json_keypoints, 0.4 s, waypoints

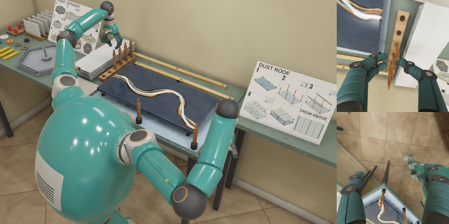R 216 -441 1136, 0 0 -100, -93 37 0, 126, tips 0 -75 146, 12 74 147, -12 74 147. L 553 549 1061, 12 4 -99, -35 94 -1, 25, tips 0 22 145, 12 -21 146, -12 -20 146. Base. Camera -461 -811 2000, 56 51 -65, 69 -72 3
{"right": {"points": [216.1, -441.6, 1255.7, 283.8, -468.5, 1135.6, 148.1, -414.3, 1135.8], "thumb": [0.0, -74.8, 145.7], "index": [11.5, 74.1, 146.7], "middle": [-11.5, 73.8, 146.5]}, "left": {"points": [538.3, 544.9, 1180.5, 544.7, 570.4, 1061.2, 560.4, 527.8, 1061.6], "thumb": [0.0, 21.8, 145.1], "index": [11.5, -21.1, 146.5], "middle": [-11.5, -20.4, 146.2]}, "base": [0.0, 0.0, 0.000]}

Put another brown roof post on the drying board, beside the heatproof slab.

{"right": {"points": [216.2, -442.0, 1255.5, 283.8, -468.9, 1135.4, 148.2, -414.7, 1135.7], "index": [11.5, 74.2, 146.4], "middle": [-11.5, 73.1, 146.5]}, "left": {"points": [547.4, 560.3, 1166.8, 553.1, 588.2, 1048.0, 570.9, 545.9, 1047.8], "thumb": [0.0, 22.7, 145.1], "index": [11.5, -21.2, 146.4], "middle": [-11.5, -20.5, 146.1]}, "base": [0.0, 0.2, 0.000]}
